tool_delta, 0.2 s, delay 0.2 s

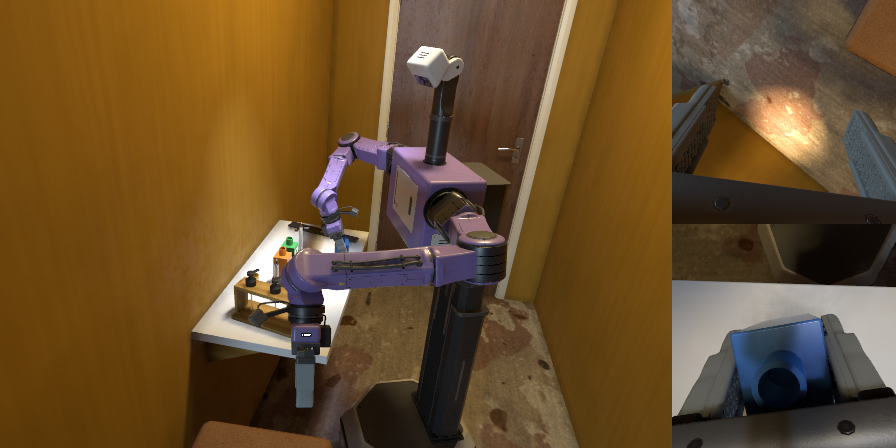R 67 793 1472, 38 93 0, 0 0 -100, 54. L -27 623 617, 2 89 -46, -8 46 88, 94. Base. Camera 879, 2 43 90, 100 -5 0

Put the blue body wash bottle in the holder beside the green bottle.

R504499458493500517490 L500500500 B500500500
